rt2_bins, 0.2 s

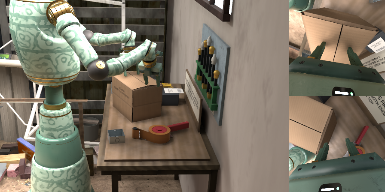R 450 -324 1050, 24 22 -95, 66 -75 0, 55. L 433 -70 1024, 2 -21 -98, 100 7 0, 70. Base. Camera -275 -1901 1693, 37 85 -38, 92 -39 2

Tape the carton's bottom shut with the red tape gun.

0 134 99 97 130 125 94 128 128 128 128 128 128 128 93 128 128 128
